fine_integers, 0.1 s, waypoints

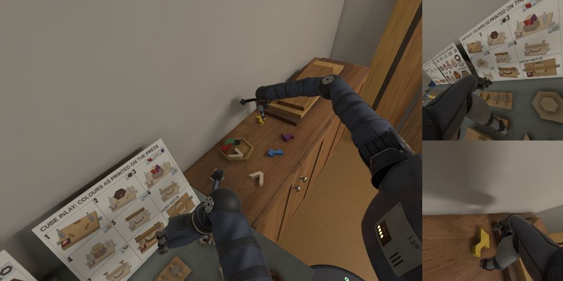R 355 -819 873, -22 -3 -98, 15 -99 0, 51, tips 15 2 124, 15 92 126, 6 44 75, -10 40 66, -21 39 60. L 610 7 1055, 0 0 -100, -100 0 0, 96, tips 15 12 123, 21 -106 124, 4 -106 125, -13 -107 122, -28 -104 102. Camera 472 272 1651, 13 -74 -66, -99 -10 -8
35492,-81933,87330,30986,2279,-3443,5060,1493,215,12425,1473,9202,12556,607,4350,7467,-972,3986,6633,-2138,3901,5979,61039,694,105515,-22208,22216,5,9600,1511,1198,12309,2107,-10568,12423,400,-10622,12529,-1252,-10688,12155,-2813,-10440,10220

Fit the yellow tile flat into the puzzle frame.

35456,-81972,85202,30985,2278,-3453,5052,1490,458,12423,1475,9049,12558,608,4352,7477,-977,3985,6639,-2118,3904,5989,61040,670,105555,-22209,22215,4,9600,1511,1198,12309,2107,-10568,12423,400,-10622,12529,-1251,-10688,12155,-2813,-10440,10220
